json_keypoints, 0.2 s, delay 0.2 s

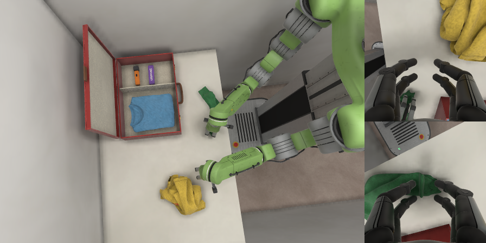R 392 59 33, -1 0 -100, 37 93 0, 37, tips 18 -26 147, 18 27 147, -18 27 147, -18 -27 147. L 454 284 110, 0 0 -100, 100 9 0, 33, tips 18 25 147, 18 -25 147, -18 -25 147, -18 25 147. Base. Camera 565 253 1257, -2 -19 -98, -99 11 -1
{"right": {"points": [393.0, 59.5, 152.8, 381.6, 32.9, 32.9, 403.0, 85.9, 32.8], "thumb": [18.5, -26.4, 147.0], "index": [18.4, 26.8, 146.8], "middle": [-18.4, 26.9, 146.8], "ring": [-18.4, -26.6, 146.9]}, "left": {"points": [454.1, 283.2, 229.8, 480.7, 285.8, 109.8, 427.5, 281.2, 109.8], "thumb": [18.4, 24.7, 147.0], "index": [18.4, -24.7, 147.0], "middle": [-18.4, -24.7, 146.8], "ring": [-18.4, 24.9, 146.8]}, "base": [0.0, 0.0, 0.000]}

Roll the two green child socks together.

{"right": {"points": [392.6, 60.4, 139.0, 382.0, 33.7, 19.0, 403.4, 86.8, 19.0], "thumb": [18.5, -26.0, 147.0], "index": [18.4, 26.0, 146.8], "middle": [-18.4, 26.6, 146.7], "ring": [-18.4, -26.3, 146.9]}, "left": {"points": [454.1, 283.2, 230.1, 480.8, 285.8, 110.1, 427.5, 281.2, 110.1], "thumb": [18.4, 24.1, 147.0], "index": [18.4, -24.1, 147.0], "middle": [-18.4, -24.1, 146.8], "ring": [-18.4, 25.1, 146.7]}, "base": [-0.1, 0.0, 0.000]}
